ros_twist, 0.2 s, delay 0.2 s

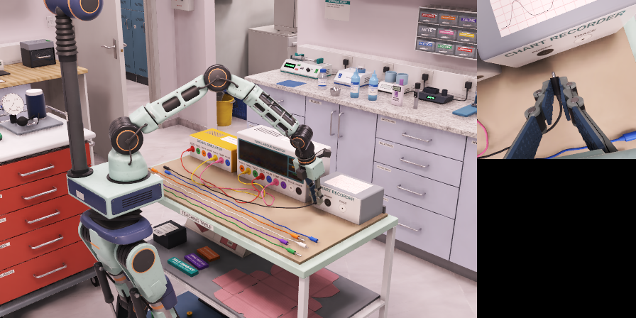R 593 -376 98, 35 -1 -94, -7 -100 -1, 12. Base. Camera -983 -1633 1036, 64 68 -36, 73 -69 0

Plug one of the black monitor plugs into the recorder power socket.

twist: {linear: {x: 0.022, y: 0.003, z: -0.030}, angular: {x: 0.00, y: 0.00, z: 0.00}}
gripper: {position: 0.000}
cmd_vel: {linear: {x: 0.000, y: 0.000}, angular: {z: 0.00}}
